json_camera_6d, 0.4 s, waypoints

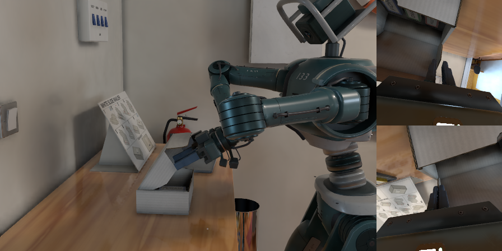R -37 107 1377, -88 45 18, -13 15 -98, 2. L -25 108 1163, -86 49 14, -3 23 -97, 14. Base. Camera 480, 1 -98 -19
{"right": {"position": [-0.037, 0.107, 1.377], "rotation": [0.467, 0.881, 0.072, -0.128, 0.147, -0.981], "gripper": 0.002}, "left": {"position": [-0.025, 0.108, 1.163], "rotation": [0.507, 0.841, 0.187, -0.029, 0.233, -0.972], "gripper": 0.014}, "base": [0.000, 0.000, 0.000]}

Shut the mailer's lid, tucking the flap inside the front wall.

{"right": {"position": [-0.037, 0.108, 1.377], "rotation": [0.471, 0.880, 0.065, -0.131, 0.142, -0.981], "gripper": 0.000}, "left": {"position": [-0.012, 0.098, 1.119], "rotation": [0.709, 0.705, -0.014, -0.110, 0.091, -0.990], "gripper": 0.054}, "base": [0.000, 0.000, 0.000]}
